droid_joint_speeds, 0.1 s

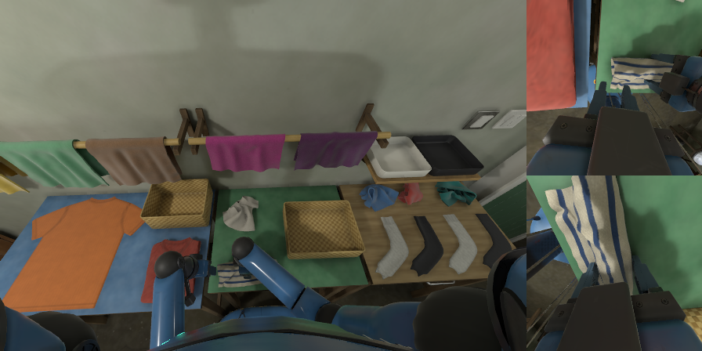R joints -47 2 87 0 -89 -45, 331 49 799, 0 0 -100, 100 3 0, 63. L joints 9 -26 124 16 -92 -8, 301 187 882, 14 -26 -96, -4 -97 26, 29. Torso joints 765. Base. Head -3 52. Camera 106 -4 1684, 62 -3 -78, -5 -100 0

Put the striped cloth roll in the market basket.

[0.00, 0.00, 0.00, 0.00, 0.00, 0.00, 0.36, 0.00, 0.00, 0.00, 0.00, 0.00, 0.00, 0.69, 0.000, 0.000, 0.000, 0.00, 0.00, 0.00]
